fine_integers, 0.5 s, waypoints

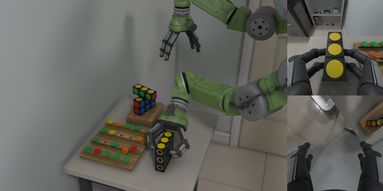R 460 -260 966, 0 0 -100, 65 76 0, 126, tips 18 -74 147, 18 74 147, -18 74 147, -18 -74 147. L 391 179 818, 5 83 -56, 100 -6 -1, 28, tips 18 20 131, 18 -23 131, -18 -23 130, -18 22 131. Base. Camera 156 949 1518, 31 -80 -52, -94 -35 -2
46025,-26030,96632,10962,29425,17,12610,1842,-7384,14667,1842,7367,14672,-1842,7367,14672,-1842,-7365,14673,39130,17935,81846,-16926,-15875,-8901,2775,1848,2047,13088,1842,-2328,13081,-1842,-2304,13043,-1842,2158,13052,0,0,0

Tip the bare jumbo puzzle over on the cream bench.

46015,-26030,96636,10961,29422,12,12610,1842,-7381,14668,1842,7362,14674,-1843,7362,14674,-1842,-7362,14674,39120,17802,83028,-16851,-16092,-8989,998,1847,1555,12667,1842,-836,12357,-1842,-830,12404,-1842,694,12323,-2,-1,-1
